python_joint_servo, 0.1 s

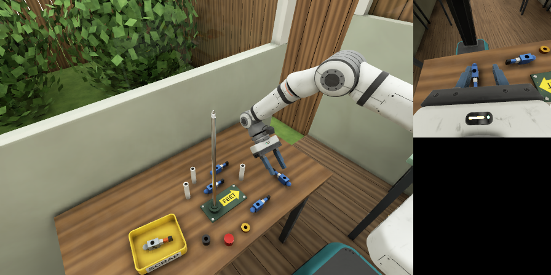R joints -13 73 72 11 90 8, 502 142 76, -82 1 -57, 1 100 0, 48. Torso joints 529. Camera 174 643 751, 64 -37 -68, -52 -85 -3
arm.servo_j([-0.221, 1.267, 1.250, 0.190, 1.572, 0.140])
arm.gripper.move(0.048)
torso.move(0.529)

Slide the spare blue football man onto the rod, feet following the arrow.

arm.servo_j([-0.199, 1.311, 1.158, 0.130, 1.628, 0.104])
